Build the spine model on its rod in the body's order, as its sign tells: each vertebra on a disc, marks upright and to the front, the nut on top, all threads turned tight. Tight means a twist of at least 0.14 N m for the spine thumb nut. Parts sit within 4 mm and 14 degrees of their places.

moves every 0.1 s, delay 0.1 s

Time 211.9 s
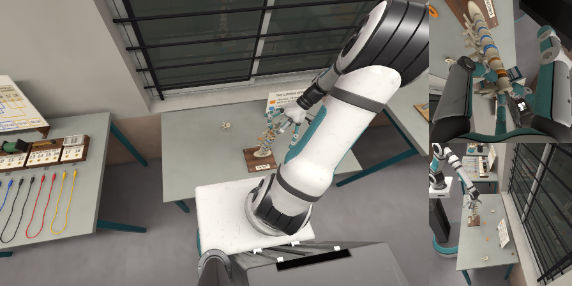C561 R568664356449582475426443463037t500478630i594470643m517524635r485523635l407470643e566538311

R531490515t500496500m501502498r499502498
R543498521
R546512525502500497500t500497501i509497494m500500499l491497495
R544523527503501494500t500497502i513496492m499499499r499500500l489496493
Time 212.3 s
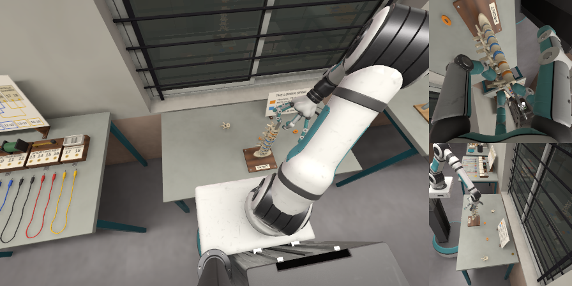C561 R582662364450583475426444463043t500474630i594470643m519526634r483525633l407470643e573544316

R539531526504502491500i515495490m499498499l488496492
R535537526505503489500i511496492l490497493
R533540525506503489500t500499501i506498494l493498495
R532541525506503488500l494498495
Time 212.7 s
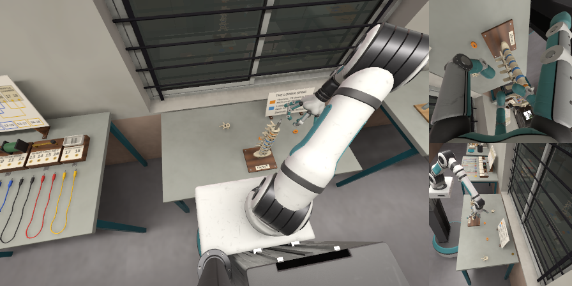C561 R600677376460590482418456462044t500471632i609464632m518525633r483525633l392465633e581556325

R531542525506503487500
R529542525506503487500i502499498l497499497
R528543525505503487500
R528544525505503487500
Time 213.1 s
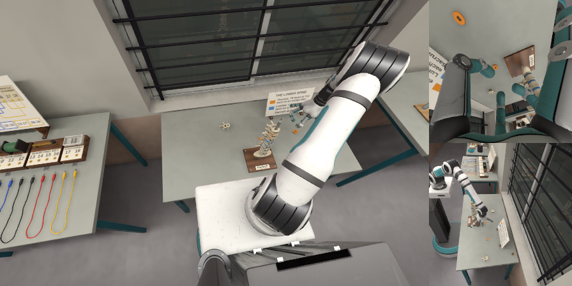C561 R614696387475596490411474463044t500471633i612463629m518524633r483525633l388464630e586570332

R528544524506502488500
R527544523506502488500
R524543521505503489500
R520541518504502490500
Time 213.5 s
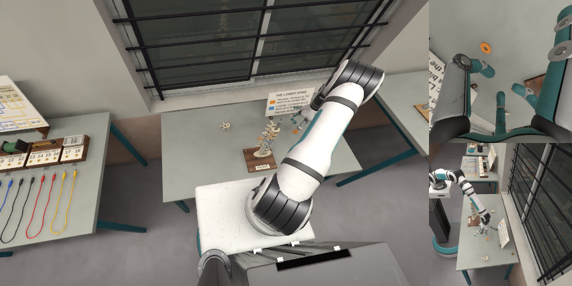C561 R626716398492600497407491465044t500471633i613463629m518524633r483525633l387464629e590587339

R512535512503501493500
R504526505
R500513501
R500503500
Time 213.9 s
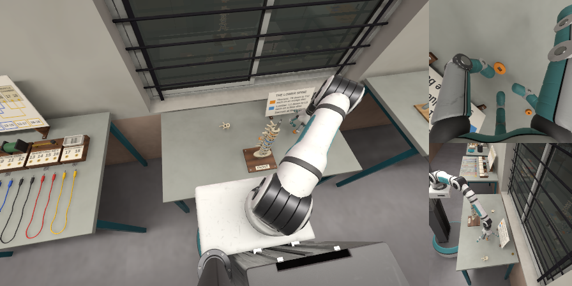C561 R631731402499600500406499467044t500471633i613463629m518524633r483525633l387464629e591598341

hold
R499499499500500499500
hold
hold
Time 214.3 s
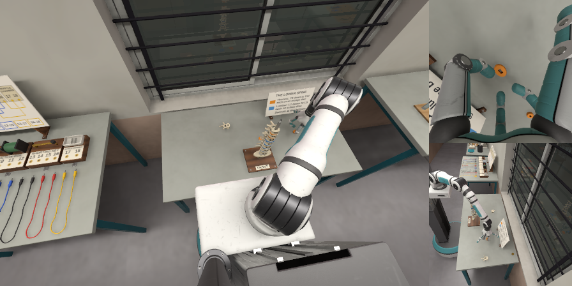C561 R632731403500600500406500467044t500471633i613463629m518524633r483525633l387464629e590598341

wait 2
R499498499
R498498499
R498498499
hold
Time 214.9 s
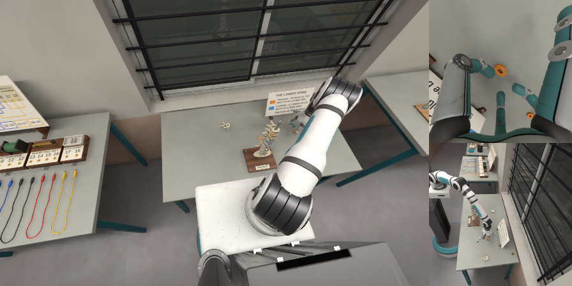C561 R631731402500600500406500467044t500471633i613463629m518524633r483525633l387464629e590597341

hold
hold
R500507499
R500516499500501500500
R500521499
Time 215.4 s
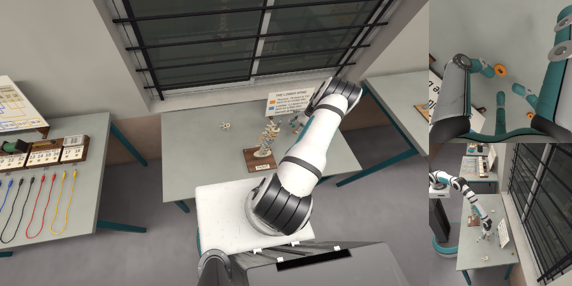C561 R631733403500600500406500467044t500471633i613463629m518524633r483525633l387464629e591600342

R500521500
R500519499
R499514499
R499507499
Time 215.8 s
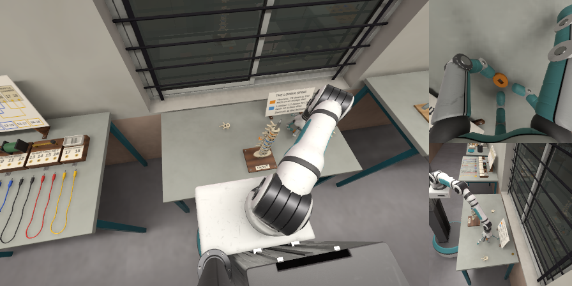C561 R632742403500600500405499468044t500471633i613463629m518524633r483525633l387464629e591608342

hold
Rr500499500
hold
Rt500502500m499499500r500498500
Rt500506500m497496500r503496500
Rt500509500m495493500r505493500
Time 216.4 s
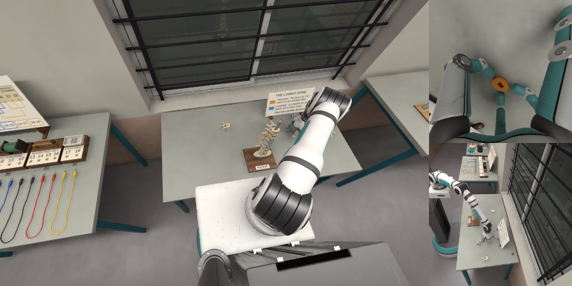C561 R632743403500600500405500468042t500472632i613463629m517524632r483523632l387464629e591609342

Rt500510500m494491500r506492500
Rt500509500m493491500r506491500
Rt500499499i499501502m500500499r500500499l501500501
Rt500500497i496502504m499499497r501499497l504501504
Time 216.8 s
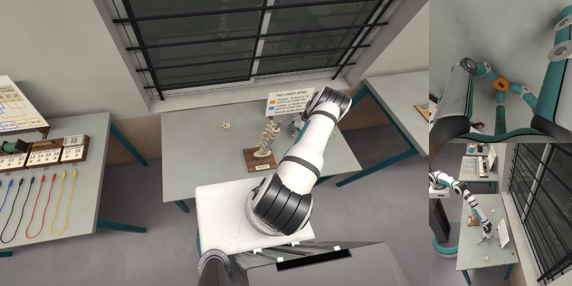C561 R632743403500600500405500468029t500479634i613463629m514518634r487518634l387464629e591608343

Rt500501496i494502505l506502505
Ri494502505m499500498l506502505
Rt500501499i494502505m499500499r501500499l506502505
Ri494502505l506502505
